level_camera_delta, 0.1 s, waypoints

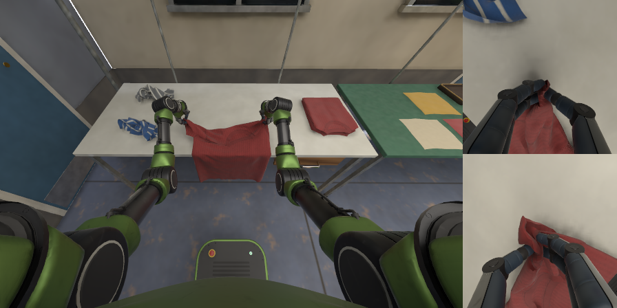R 203 647 695, 8 96 28, 52 20 -83, 0, tips 0 -12 143, 12 3 146, -12 3 145. L -282 646 696, -7 96 28, 53 -21 82, 0, tips 0 11 144, 12 0 147, -12 -3 146. Base. Head 0 55. Camera 1523, 0 82 57, 100 0 0

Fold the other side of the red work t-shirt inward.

R500500500500500500501t500527484i500475485m500479488 L500500501t500470481i500526484m500523486 B586498499 E500499
